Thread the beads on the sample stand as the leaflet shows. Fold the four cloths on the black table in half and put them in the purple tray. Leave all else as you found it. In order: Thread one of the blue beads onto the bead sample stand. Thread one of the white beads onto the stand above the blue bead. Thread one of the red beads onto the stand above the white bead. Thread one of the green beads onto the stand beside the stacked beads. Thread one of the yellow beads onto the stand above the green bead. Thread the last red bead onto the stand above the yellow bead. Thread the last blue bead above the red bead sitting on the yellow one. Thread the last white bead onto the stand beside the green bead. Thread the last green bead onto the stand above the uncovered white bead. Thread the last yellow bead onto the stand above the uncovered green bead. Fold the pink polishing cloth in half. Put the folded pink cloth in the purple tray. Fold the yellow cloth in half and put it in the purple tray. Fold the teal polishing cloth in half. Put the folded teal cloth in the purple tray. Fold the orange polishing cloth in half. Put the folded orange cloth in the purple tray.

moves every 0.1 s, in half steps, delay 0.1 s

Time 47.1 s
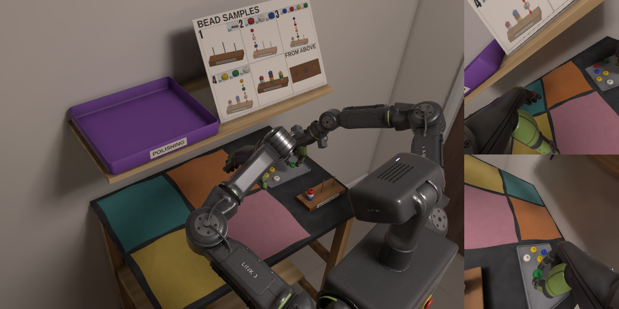C541 R555760543500600500403500525008t515530625i515561626m506545563r490543556l478542551e640684503 L512722484500600500571500429096t515512623i521394624m504394625r487393622l472396602e484691406

R523474473500536500500e484416458
R525476473500536500500e467410449
R527480472500536498500e461416447
R529484470500534498500e461428447
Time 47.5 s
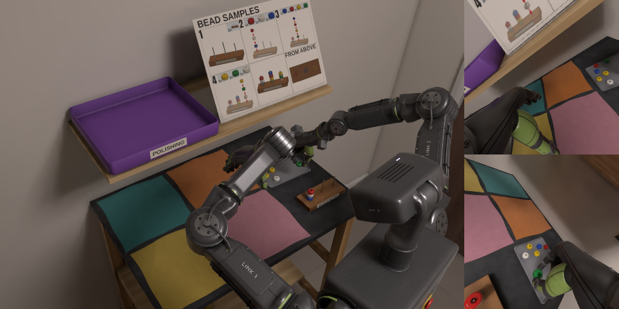C541 R561754537499600500414499551008t515530625i515560626m506545563r490543556l478542551e637666493 L512722484500600500571500429096t515512623i521394624m504394625r487393622l472396602e484691406

R531484469500528498500e470442451
R533488469500522498500e495464462
R531492469500516500500e520484476
R532496467500510500500e538496484
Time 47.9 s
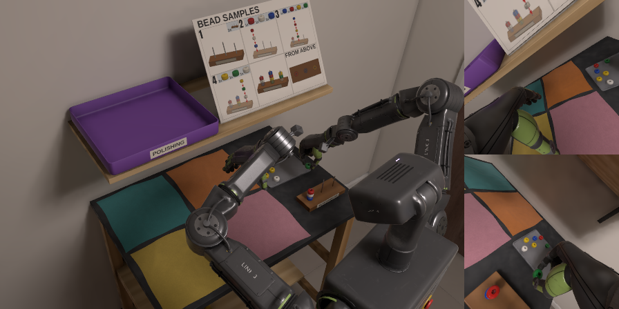C541 R567752531500600500426500568008t515530625i515560626m506545563r490543556l478542551e631653482 L512722484500600500571500429096t515512623i521394624m504394625r487393622l472396602e484691406

R532500465e553508491
R532502465e565518497
R532506465e567526501
R527506470e555524499
